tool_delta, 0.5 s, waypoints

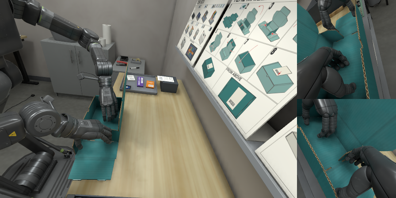R -148 441 347, 2 99 11, 82 -7 57, 75, tips 15 2 124, 21 91 126, 4 92 125, -12 93 121, -28 94 108. L -151 465 525, 0 100 -1, -39 0 92, 48, tips 15 -16 124, 21 -77 125, 4 -80 125, -12 -79 122, -27 -82 109. Base. Camera 1303, 7 55 83, 99 -13 0

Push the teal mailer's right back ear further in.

R532526501490488530499t500500500i500500500m500501500r500500500l500500500 L500502509499500500500t499498500i500498500m500498501r500500500l500500500 B500500500
